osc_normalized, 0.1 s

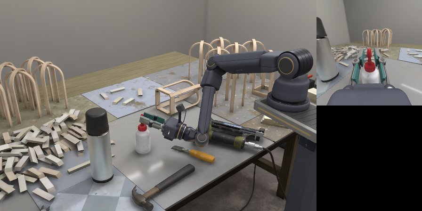R 454 352 152, 73 65 22, 67 -75 0, 26. Camera -546 820 736, 80 -42 -44, -47 -88 -1

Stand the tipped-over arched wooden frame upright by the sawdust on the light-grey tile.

[0.000, 0.000, 0.034, -0.008, 0.006, 0.000, 0.04]
